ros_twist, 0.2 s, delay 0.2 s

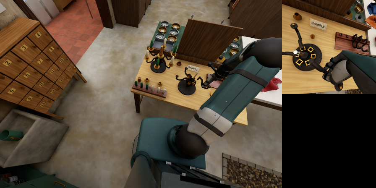R 498 -217 154, -43 42 -80, 58 -55 -60, 6, tips 15 35 124, 25 56 125, 6 57 125. Base. Camera 0 184 886, 43 8 -90, 17 -98 0

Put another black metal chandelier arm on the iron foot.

twist: {linear: {x: 0.142, y: -0.036, z: 0.031}, angular: {x: 0.02, y: 0.01, z: 1.34}}
gripper: {position: 0.000}
thumb: {thumb_x: 0.000, thumb_y: 0.000, thumb_z: 0.000}
index: {index_x: 0.000, index_y: 0.000, index_z: 0.000}
middle: {middle_x: 0.000, middle_y: 0.000, middle_z: 0.000}
cmd_vel: {linear: {x: 0.000, y: 0.000}, angular: {z: 0.00}}
